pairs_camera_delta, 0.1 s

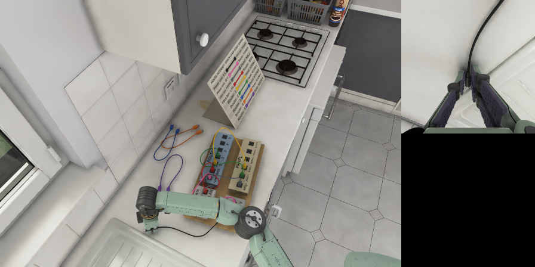R -198 380 1212, -7 63 77, 27 75 -60, 11. Base. Camera 1197, -6 -61 -79

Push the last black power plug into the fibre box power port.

position x=+2 y=-12 z=-19 rotation rx=+3.6 ry=-2.1 rz=-3.1 grip=-11 | base forward=+0 left=+0 turn_left=+0.0
